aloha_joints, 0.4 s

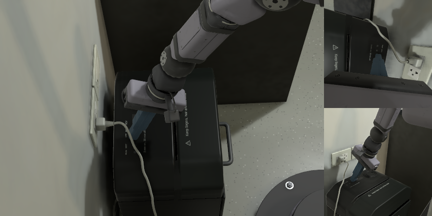R joints -67 99 54 70 12 6, 220 530 509, -5 41 -91, 12 91 40, 0. Torso joints 782. Camera -402 517 1642, 51 -5 -86, -16 -99 -4
[-1.177, 1.736, 0.951, 1.217, 0.217, 0.113, 0.00, 0.782]

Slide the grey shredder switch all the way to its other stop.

[-1.132, 1.751, 0.908, 1.112, 0.240, 0.183, 0.00, 0.782]
